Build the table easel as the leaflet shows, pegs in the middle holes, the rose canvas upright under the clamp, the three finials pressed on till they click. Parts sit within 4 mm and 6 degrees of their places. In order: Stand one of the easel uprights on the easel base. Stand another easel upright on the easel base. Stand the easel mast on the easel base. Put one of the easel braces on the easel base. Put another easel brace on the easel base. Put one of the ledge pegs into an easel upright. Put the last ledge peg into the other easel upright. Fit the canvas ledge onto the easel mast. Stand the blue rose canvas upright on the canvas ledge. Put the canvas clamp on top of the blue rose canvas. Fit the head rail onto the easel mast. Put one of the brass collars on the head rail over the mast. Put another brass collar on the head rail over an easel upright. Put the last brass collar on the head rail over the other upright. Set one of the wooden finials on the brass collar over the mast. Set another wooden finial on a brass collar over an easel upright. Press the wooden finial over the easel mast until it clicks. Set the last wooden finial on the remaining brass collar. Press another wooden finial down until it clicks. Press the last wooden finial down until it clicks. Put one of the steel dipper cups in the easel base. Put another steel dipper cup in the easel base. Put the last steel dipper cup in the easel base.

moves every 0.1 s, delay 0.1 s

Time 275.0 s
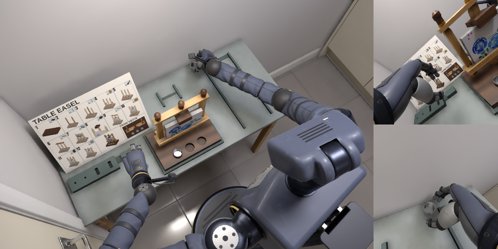C567 R514833467460591513528499596053t515513625i524580625m507581625r490540566l478539560e594780391 L457799341487593535531537413038t515480624i523427626m506427625r490459566l478460559e447727235

R497500505500502501500
hold
hold
R500508500
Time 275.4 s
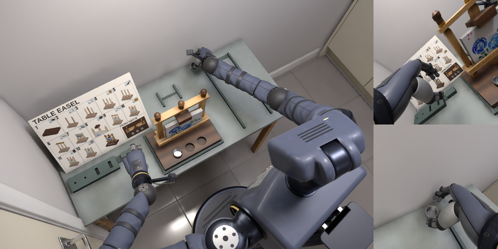C567 R513833470460590514532500595053t515513625i524580625m507581625r490540566l478539560e589778392 L457799341487593535531537413038t515480624i523427626m506427625r490459566l478460559e447727235

R500516501
R500519501500500499500
R500516501
R500509500i500501500
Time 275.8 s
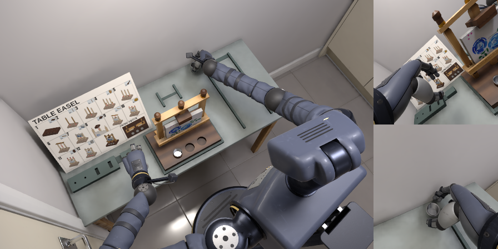C567 R513840470460591514532500595053t515513625i524580625m507581625r490540566l478539560e587778391 L457799341487593535531537413038t515480624i523427626m506427625r490459566l478460559e447727235

R500503501
hold
Rt500504500i500496500m500496500
R500500500t500505500i500495500m500495500
hold
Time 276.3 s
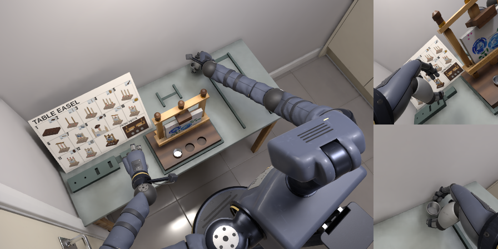C567 R513841470460591514532499595052t515513625i523579625m507580625r490540566l478539560e585778391 L457799341487593535531537413038t515480624i523427626m506427625r490459566l478460559e447727235

Rt500505500i500495500m500495500
Rt500504500i500495500m500495500
Rt500504500i500495500m500495500
Rt500505500i500495500m500495500
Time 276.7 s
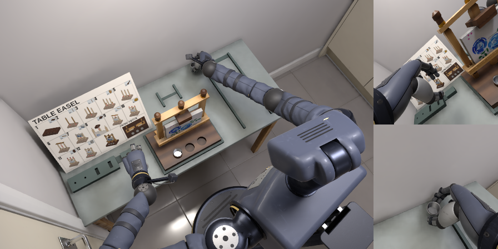C567 R513841470460591514532499595039t515519625i523572625m507574625r490540566l478539560e585778391 L457799341487593535531537413038t515480624i523427626m506427625r490459566l478460559e447727235

Rt500500499i500501500m500495500
Ri500501500m500498500
Rt501509498i500496499m499497499r500500499l501500499
Rt501518497i499491499m499495498r500500497l501500497
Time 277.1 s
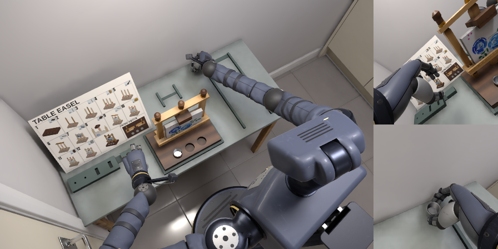C567 R513841470460591514532499595037t515519624i524571625m507570625r490540566l478539560e585778391 L457799341487593535531537413038t515480624i523427626m506427625r490459566l478460559e447727235

Rt501514498i499493499m500496498
Rt501514498i499493499m500494498r500500497l501500497
Rt501515497i499492498m500493498r500500497l501500497
Rr500500497
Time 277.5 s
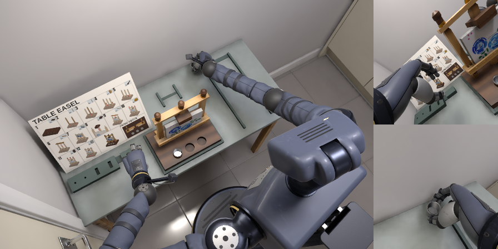C567 R513841470460591514532499595033t515522624i524570626m506570625r490540563l479539557e585778391 L457799341487593535531537413038t515480624i523427626m506427625r490459566l478460559e447727235

Rt501516497i499491498r500500497l500500498
Rr500500497l500500498
R500498500t501517496m500492498l500500498
R501490499499500500500r500501498l500501498
R504482495498500501500t501518496m500492497
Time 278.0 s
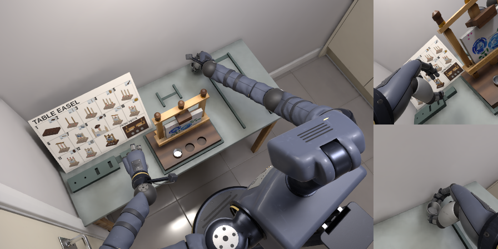C567 R513841470460591514532499595033t515522624i524570626m506570625r491540559l479539553e586778391 L457799341487593535531537413038t515480624i523427626m506427625r490459566l478460559e447727235

R511481483495501502500i499490498r499501499l500501499e528508501
R519484471492503503500t502519495i499490497m499491496r499501499l500501499e536512497
R523486462491503503500t502521495i499489497e539514491
R524488458491503503500r500501499l500501499e539514488
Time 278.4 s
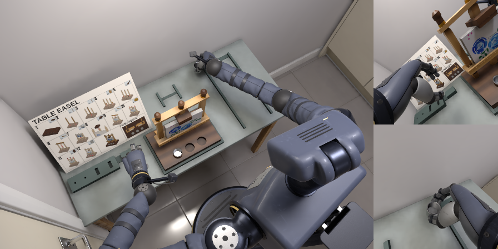C567 R517833463458591508534507594033t515522624i524569626m506570625r490541557l479541552e597782390 L457799341487593535531537413038t515480624i523427626m506427625r490459566l478460559e447727235

R523490455492502503500t502521494m500491497r500501499e537512486
R522491454492502503500e534511484
R521492453493502503500e532509483
R520492452495502502500
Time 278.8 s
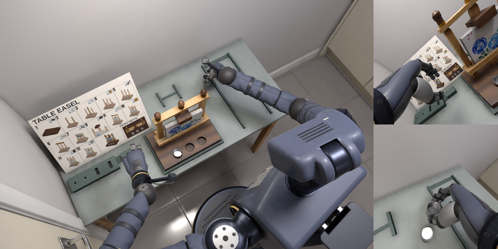C567 R527828443454589499537519591032t515522624i524569625m506569625r490542556l478542551e613787384 L457799341487593535531537413038t515480624i523427626m506427625r490459566l478460559e447727235

R517493451496501502500
R515493450497500502500
R512493449498500501500
R509494448499500501500e516506480
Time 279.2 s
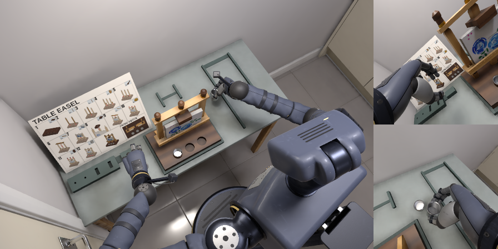C567 R535825421451587495538526589032t515522624i524569625m506569625r490542556l478542551e625791375 L457799341487593535531537413038t515480624i523427626m506427625r490459566l478460559e447727235

R505495448500499501500e511506480
R501496448502499500500e505507478
R494496447503498499500e496509478
R487497448505497499500e488511479
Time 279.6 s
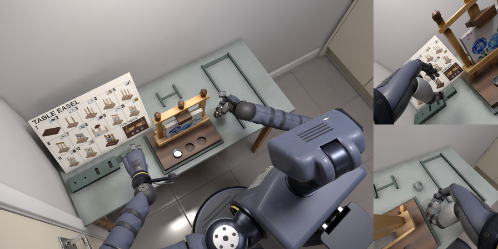C567 R538822398450587496537525590032t515522624i524569625m506569625r490542556l478542551e630794365 L457799341487593535531537413038t515480624i523427626m506427625r490459566l478460559e447727235

R479499452506496498500e479512480
R472501456507495497500e471511482
R464503462508494497500e463509485
R459505469509493497500e458507487
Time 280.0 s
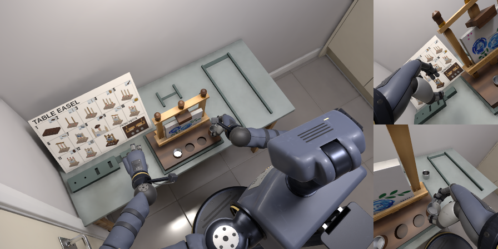C567 R529822377453588501532515593032t515522624i524569625m506569625r490542556l478542551e621799356 L457799341487593535531537413038t515480624i523427626m506427625r490459566l478460559e447727235

R458508477508494496500e458504490
R460511484506495496500e462500493
R470512492504496498500e473499496
R482511497502497499500e485499498
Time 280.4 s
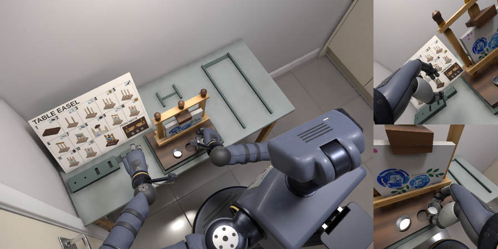C567 R513825367458590508525503597032t515522624i524569625m506569625r490542556l478542551e603800352 L457799341487593535531537413038t515480624i523427626m506427625r490459566l478460559e447727235

R492507499
hold
hold
hold
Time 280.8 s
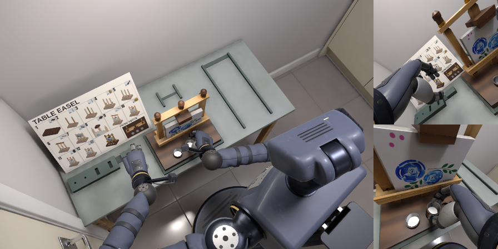C567 R506829366459591509522500598032t515522624i524569625m506569625r490542556l478542551e598800351 L457799341487593535531537413038t515480624i523427626m506427625r490459566l478460559e447727235

R500504500
R500508499500499500500
R500509499
R501508500
